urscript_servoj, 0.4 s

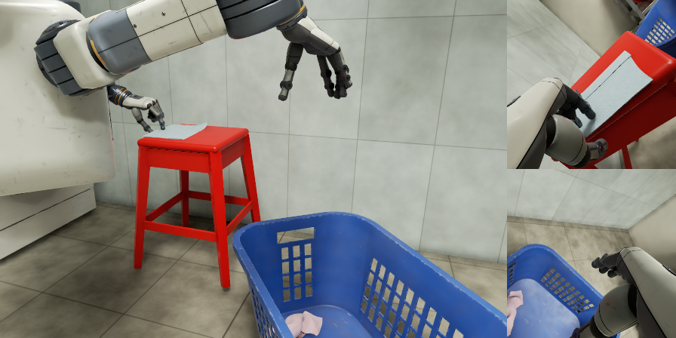R joints 113 53 -90 114 -101 83 -120, 457 -150 631, -1 0 -100, 100 4 -1, 96, tips 15 -12 123, 21 106 124, 4 106 125, -13 107 122, -28 104 102. L joints -20 46 63 75 103 -98 -86, 285 494 456, 41 -18 -89, -64 64 -42, 18, tips 15 -24 124, 15 -70 125, 6 -43 74, -10 -40 66, -21 -39 60. Torso joints 101. Camera 46 -766 715, 41 86 -31, 90 -43 -1
servoj([1.9734, 0.9190, -1.5716, 1.9954, -1.7690, 1.4402, -2.0912]) # right
rq_move(0) # right
set_thumb([0.015, -0.012, 0.123]) # right
set_index([0.021, 0.106, 0.124]) # right
set_middle([0.004, 0.106, 0.125]) # right
set_ring([-0.013, 0.107, 0.122]) # right
set_little([-0.028, 0.104, 0.102]) # right
servoj([-0.3436, 0.8036, 1.1023, 1.3095, 1.7931, -1.7090, -1.5026]) # left
rq_move(207) # left
set_thumb([0.015, -0.024, 0.124]) # left
set_index([0.015, -0.070, 0.125]) # left
set_middle([0.006, -0.043, 0.074]) # left
set_ring([-0.010, -0.040, 0.066]) # left
set_little([-0.021, -0.039, 0.060]) # left
set_torso([0.101])

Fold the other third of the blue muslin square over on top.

servoj([-0.2785, 0.7711, 1.1109, 1.1888, 1.8809, -1.7521, -1.5721]) # left
rq_move(226) # left
set_thumb([0.015, -0.029, 0.124]) # left
set_index([0.015, -0.064, 0.125]) # left
set_middle([0.006, -0.044, 0.074]) # left
set_ring([-0.010, -0.040, 0.065]) # left
